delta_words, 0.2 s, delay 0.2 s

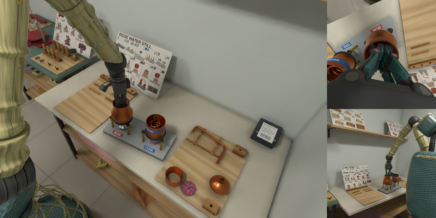R -168 711 710, 0 100 0, -34 0 94, 4. Base. Camera 913, 4 72 69, 100 -5 0

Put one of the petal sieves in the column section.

R right 1 down 4 tipaway 0 close 4 B500500500
